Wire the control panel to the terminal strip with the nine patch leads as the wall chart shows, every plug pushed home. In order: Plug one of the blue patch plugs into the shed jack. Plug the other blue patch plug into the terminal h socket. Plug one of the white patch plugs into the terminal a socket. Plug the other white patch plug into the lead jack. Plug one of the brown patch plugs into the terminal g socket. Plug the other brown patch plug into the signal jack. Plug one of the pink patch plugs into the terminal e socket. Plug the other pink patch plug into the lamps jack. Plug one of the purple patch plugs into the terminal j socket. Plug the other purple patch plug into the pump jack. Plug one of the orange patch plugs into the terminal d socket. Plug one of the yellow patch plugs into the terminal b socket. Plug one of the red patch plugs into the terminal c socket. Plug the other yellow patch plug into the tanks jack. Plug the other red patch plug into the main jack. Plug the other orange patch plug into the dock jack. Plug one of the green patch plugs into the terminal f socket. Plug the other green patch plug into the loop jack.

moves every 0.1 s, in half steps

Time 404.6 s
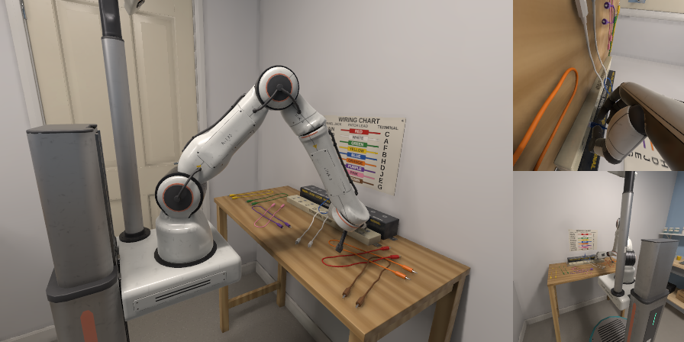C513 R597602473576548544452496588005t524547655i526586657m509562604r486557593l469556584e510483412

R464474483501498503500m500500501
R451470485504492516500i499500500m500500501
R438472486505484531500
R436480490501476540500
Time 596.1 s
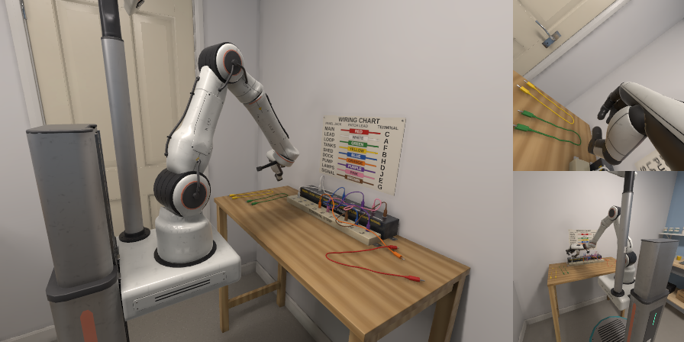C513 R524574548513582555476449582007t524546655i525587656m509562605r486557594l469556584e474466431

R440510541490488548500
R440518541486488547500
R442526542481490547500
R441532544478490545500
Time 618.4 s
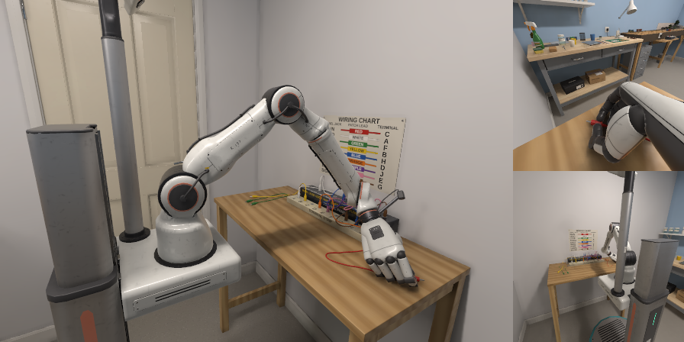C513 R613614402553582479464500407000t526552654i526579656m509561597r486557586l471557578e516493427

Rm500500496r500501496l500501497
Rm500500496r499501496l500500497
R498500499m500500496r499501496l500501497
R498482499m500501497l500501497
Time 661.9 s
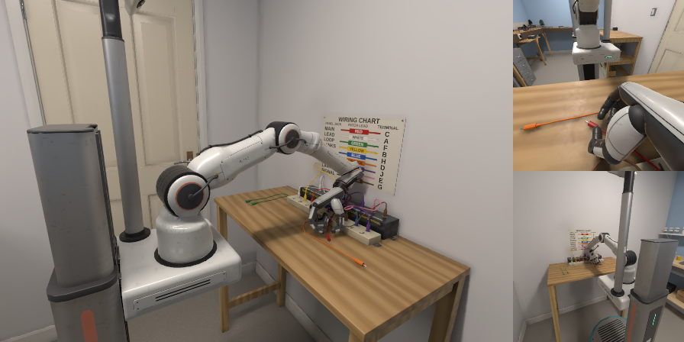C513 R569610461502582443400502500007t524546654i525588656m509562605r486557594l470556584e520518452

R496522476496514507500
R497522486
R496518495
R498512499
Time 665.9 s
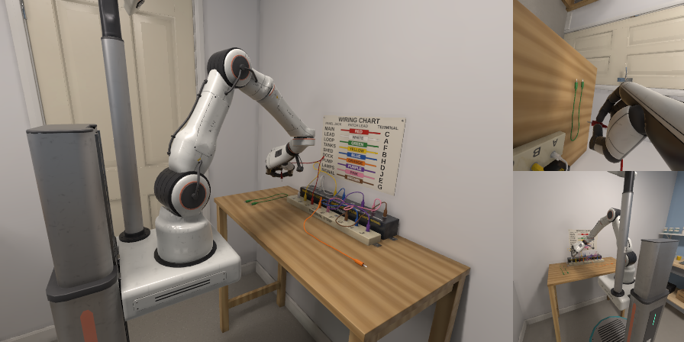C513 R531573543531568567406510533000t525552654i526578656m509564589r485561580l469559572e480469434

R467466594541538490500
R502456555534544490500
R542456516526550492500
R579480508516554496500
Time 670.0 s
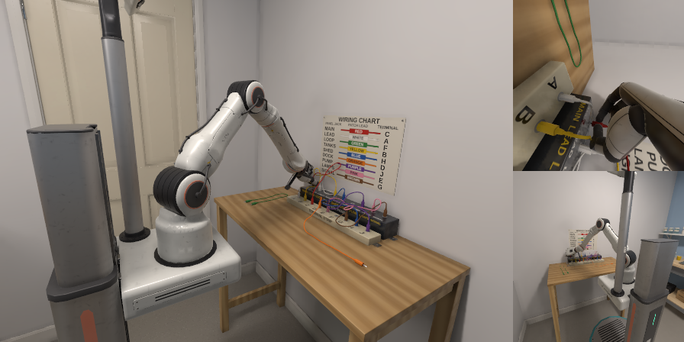C513 R579591566578555528467498594000t523552655i526579657m509563590r486561580l469559573e490486456

R501508494l501500499
R501510494502500501500
R502512497502500501500r499500499
R500508496
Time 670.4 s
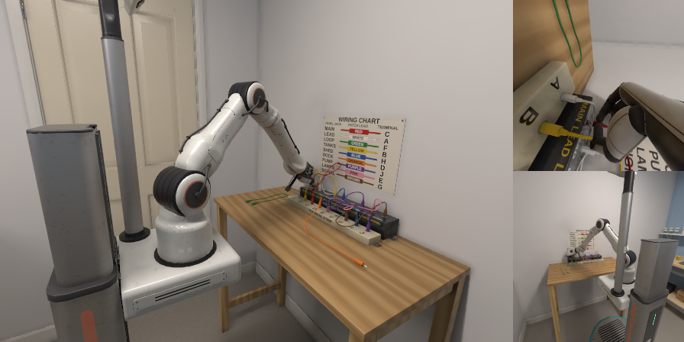C513 R579592566578555530467496594000t523552654i526579657m509564589r486561580l469559572e491487456

R497508493
hold
R499508495
hold
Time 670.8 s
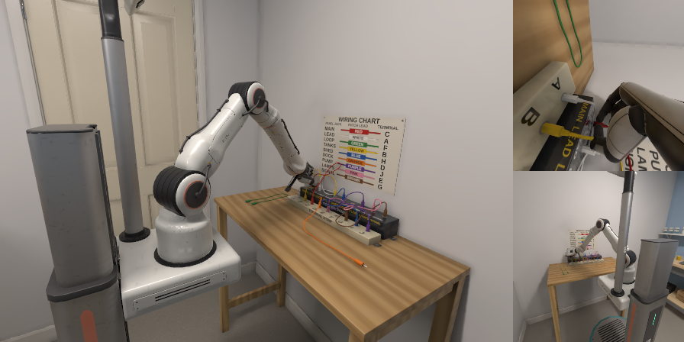C513 R579592566578555530467496594000t523552654i526579657m509564589r485561580l469559572e491487457

hold
R497508493
R495508492
R496508491
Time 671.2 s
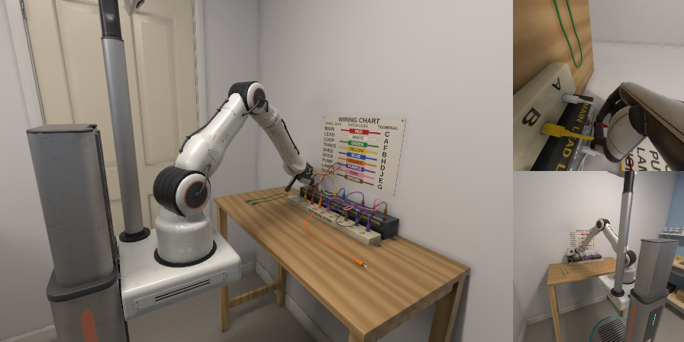C513 R579592566578555530467496594000t522552654i526579657m509564589r485561580l469559572e491487456

R498508492
R501508491
R502508492
R505508496
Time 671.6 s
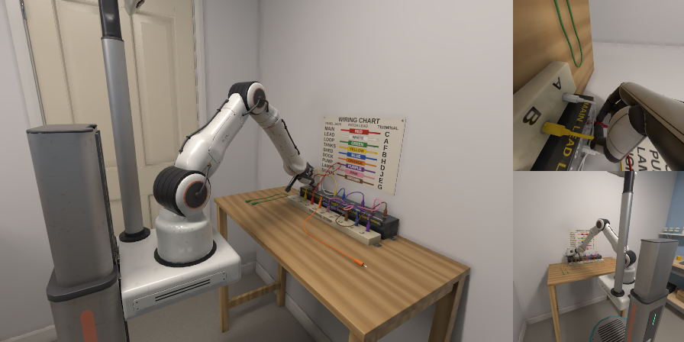C513 R579592566578555530467496594000t523553654i526579657m509564589r485561580l469559572e491487456

R504508498
hold
R501506498
R499506497
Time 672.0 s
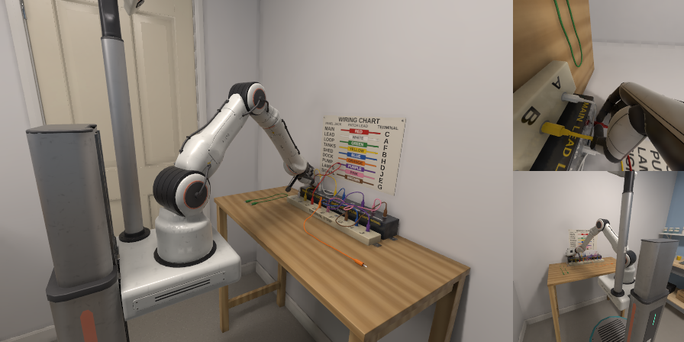C513 R579592566578555530467496594000t522552654i526579657m509564589r485561580l469559572e492488457

R496506495
hold
R497506493
hold
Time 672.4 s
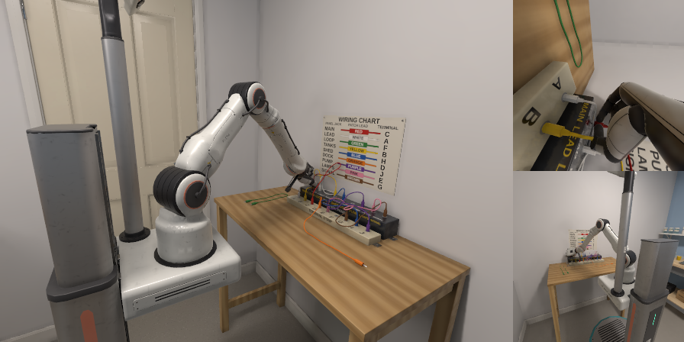C513 R579592566578555530467496594000t522553654i526579657m509564589r485561580l469559572e492487457

hold
R499502497496500500500t504516493i503484491
R499498497492500498500t505519491i504481489
R499498497494500499500t504514493i503487492m500500503r500499502l501499502
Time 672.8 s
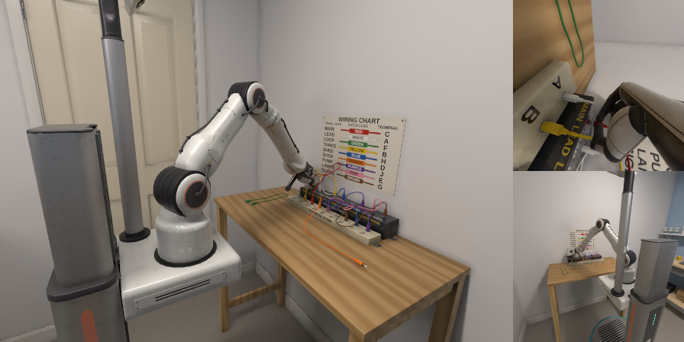C513 R579592566579555528467500594000t523553655i526579657m509564589r485561580l469559572e491487457

Rt503504497i501497496m500498509r500499506l501497508
Rt502497500i500504499m500496511r501496510l501499508
Rt501496501i499505500m500499511r500498510l500499505
Rt501496501i499505501l500500502
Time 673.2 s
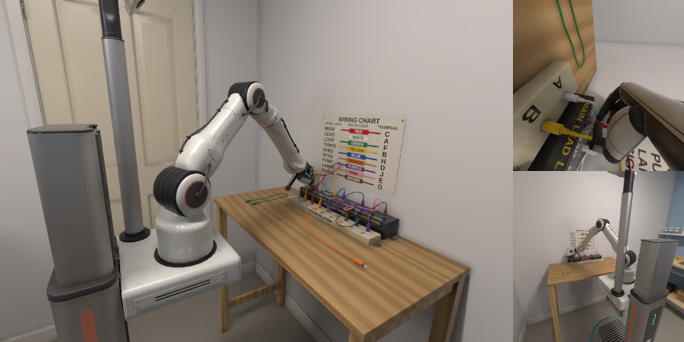C513 R579592566578556528467500594001t524550655i526583657m509561602r486557591l469557580e491487457

Rt500497500m500500503r500500503l500500502
Rt500499500i499500500m500500502r500500502l501500502
Ri500499500l501500502
R501492498t500501500
R501486498l500499502
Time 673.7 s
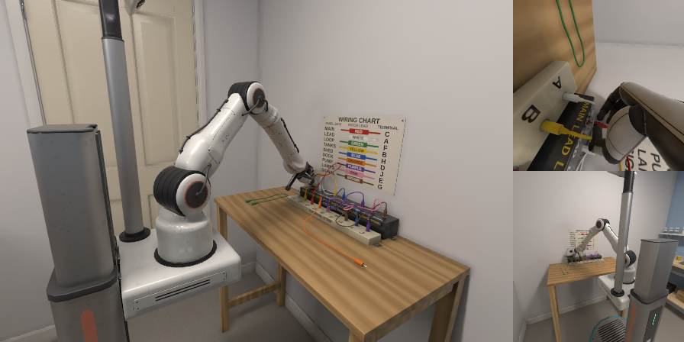C513 R579592566578556528467500594003t524549655i525585657m509561605r486557594l469557583e491487457

R504472498
R505462499l501499501
R505470499
hold
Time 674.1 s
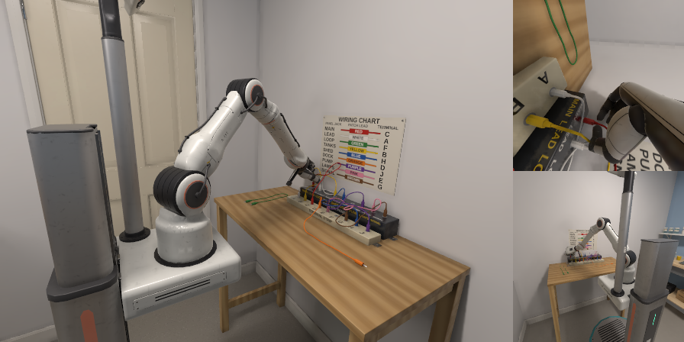C513 R580586566578555528467500594002t524549654i525585657m509561605r486557594l470555584e490485455

hold
Rt500502500i500497499
Rt500504500i501494500
Rt500504500
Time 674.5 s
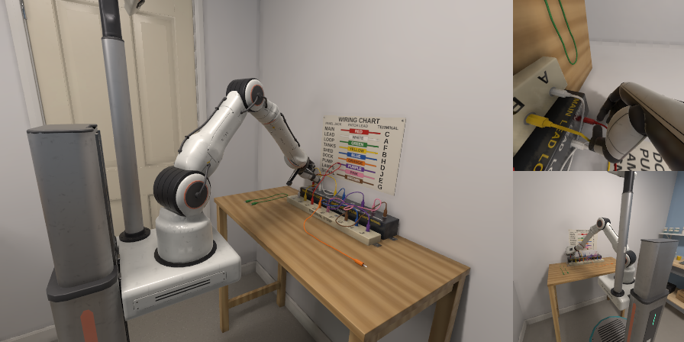C513 R580586566578556528467500594000t524551654i526582657m509561605r486557594l470555584e490485455

Rt500504500i501495500
Rt500503500i500494500
Rt500503500
Rt500503499i500496498
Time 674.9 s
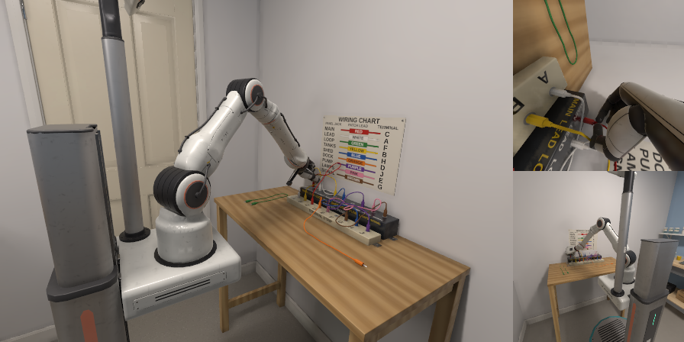C513 R580586566578555528467500594000t524554655i526577658m509561605r486557594l470555584e490485455

Rt502513494i503488493m500500497r500500497l500501497
Rt503520489i504480487m500500495r500500496l501500496
Rt503522488i504478486r500500496l501501496
R499500497t503521488m500500495r500500496l501501496
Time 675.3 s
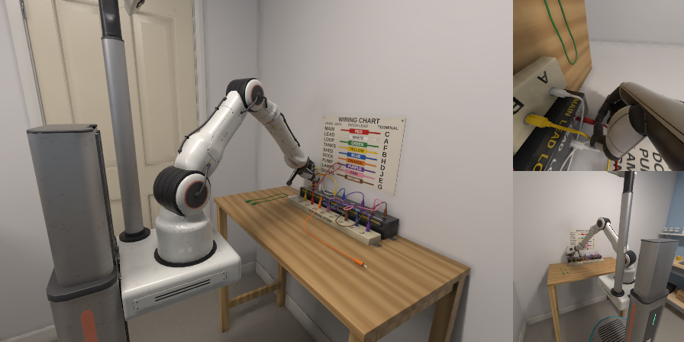C513 R580586566578556528467500594000t524556654i527575657m509561600r486557590l470556580e490485455

Rm500500496r500500496
R499502497m500500496r500501496l500501497
R499506497m500500496r500501496l500501497
R498510496m500500496r500501496l500501497
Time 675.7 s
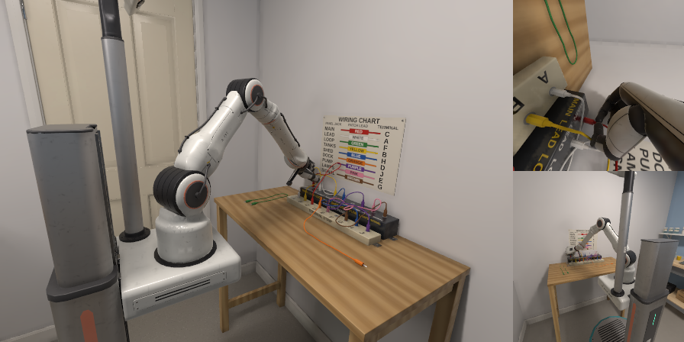C513 R580586566579555528467500594000t524556654i527575657m509562595r486558585l470558576e490485455

R496516495m500500496r500501496l500501497
R495520492m500501497r500501497l500501497
R497522493
R499524495m500502498r499502498
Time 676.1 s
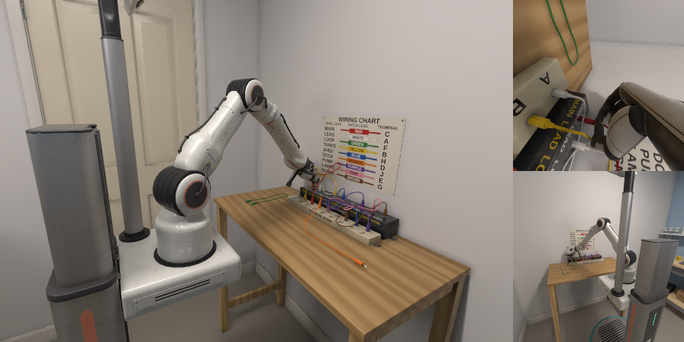C513 R580587566579555528467500594000t523556654i527575657m509563591r486559581l469559573e490485455

R502522497
R505520496
R503520495
R500520493
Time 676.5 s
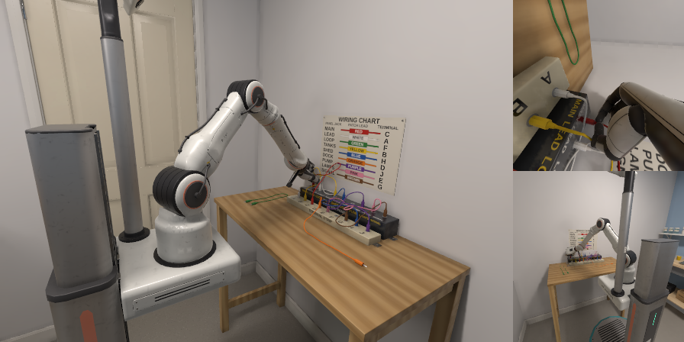C513 R580588567579555528467499594000t523556654i527575656m509564589r486560580l469559572e491486456

hold
hold
R499510495t505519490i504482489m500500501r500501500l500500501
R499500497t503511495i501490494m500501505r500498503l501497503
R499498497500500500500t502496499i499506499m500498508r500497509l502496507
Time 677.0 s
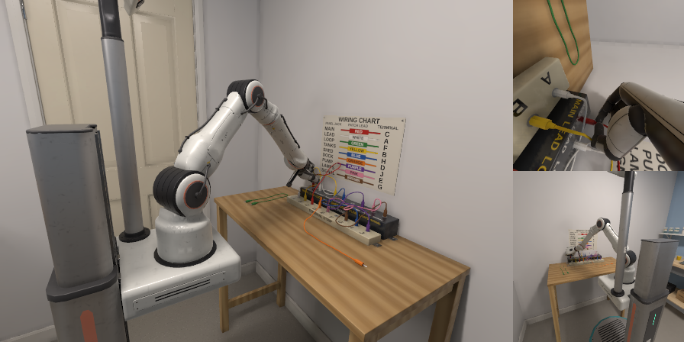C513 R580588567578556528467500594000t523556654i526575656m509564591r486560581l469558573e490486456

Rt502492500i499510500m499498513r500497512l501497510
Rt502492501i499511501
Rt501494501i499506501m500500507r500501504
Rt500498500i500501500m500500503r500500502l501500502
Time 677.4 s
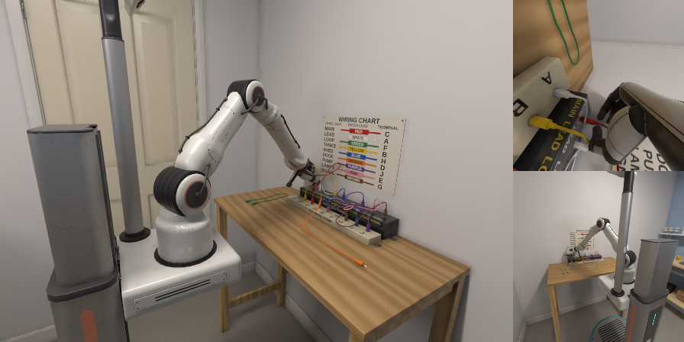C513 R580588566578555528467500594005t525548654i525586657m509562604r486557593l469555583e490486456

Ri500499500
R496496495t500501500
R492496493
R485492491
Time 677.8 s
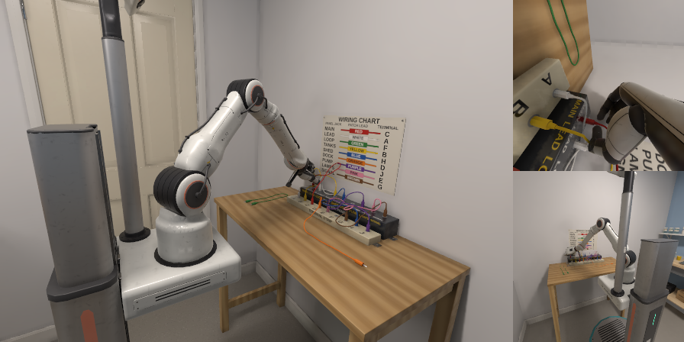C513 R579588566578555528467500594004t525548654i525586657m509562605r486557594l470555584e490485455

R479488488t500498500i500502499
R476478481
R474474470502502501500
R476468446507510509500
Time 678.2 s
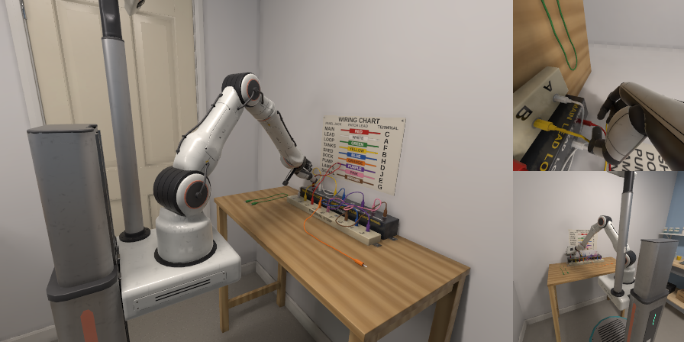C513 R575584562579555528467499594007t525546654i526588656m509562606r486557594l470555584e486480451

R485470424513520517500
R495472408521532527500
R501480405525538532500
R502482410528542531500
